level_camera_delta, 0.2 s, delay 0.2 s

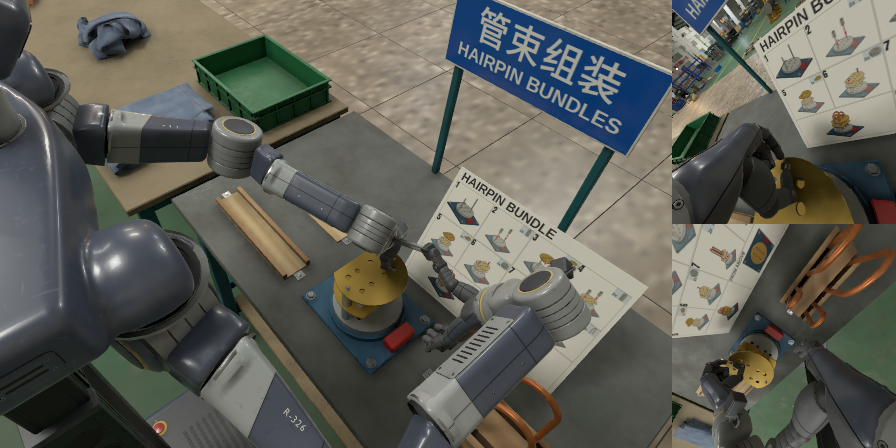R 160 639 409, -61 30 73, 14 95 -28, 96, tips 15 -36 106, 21 130 107, 4 131 108, -12 130 105, -30 124 85. L 125 791 589, 0 100 -1, -42 -1 -91, 9, tips 17 -30 106, 18 -64 108, 6 -44 74, -10 -41 66, -22 -39 59. Base. Camera 942, 0 76 66, 100 -1 0

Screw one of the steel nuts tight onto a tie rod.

Rt500500500i500499500m500499500r500499501l500501499 L500500500500500500493t500498500i501509500m500500500r500500499l500500500 B500500500
